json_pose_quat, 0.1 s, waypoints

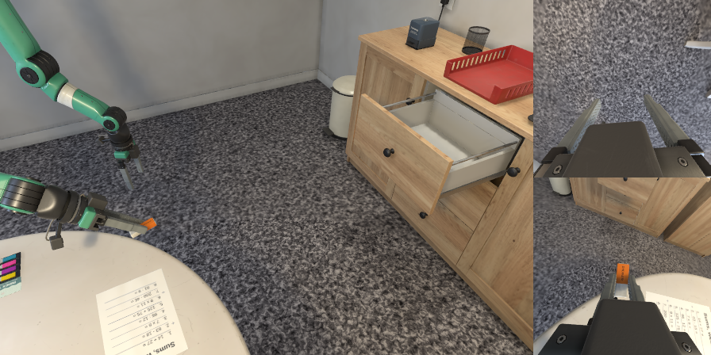R 442 -175 823, 63 34 -70, 62 -76 19, 21. L 229 200 632, 0 0 -100, 0 -100 0, 80. Base. Camera 823 -697 1461, -10 74 -66, 99 11 -3
{"right": {"position": [0.442, -0.175, 0.823], "rotation": [0.042, -0.856, -0.344, -0.384], "gripper": 0.021}, "left": {"position": [0.229, 0.200, 0.632], "rotation": [0.000, 1.000, 0.000, 0.001], "gripper": 0.080}, "base": [0.000, 0.000, 0.000]}

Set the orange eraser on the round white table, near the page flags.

{"right": {"gripper": 0.014}, "left": {"rotation": [0.000, 1.000, 0.000, 0.002]}, "base": [-0.070, -0.016, -0.036]}
